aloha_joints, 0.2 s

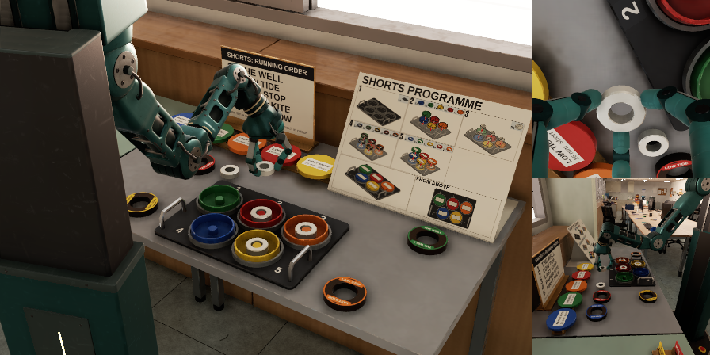R joints 10 30 82 -37 -93 -120, 546 -145 66, 1 0 -100, -21 98 0, 44, tips 0 -31 152, 26 15 152, -26 15 152. Torso joints 658. Base. Camera -874 -559 954, 81 24 -53, 26 -96 -2
[0.167, 0.518, 1.431, -0.642, -1.628, -2.086, 0.30, 0.000, -0.031, 0.152, 0.026, 0.015, 0.152, -0.026, 0.015, 0.152, 0.658, 0.000, 0.000, 0.000]

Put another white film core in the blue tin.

[0.161, 0.417, 1.642, -0.645, -1.720, -2.163, 0.20, 0.000, -0.022, 0.149, 0.013, 0.008, 0.147, -0.013, 0.007, 0.147, 0.658, 0.000, 0.000, 0.000]
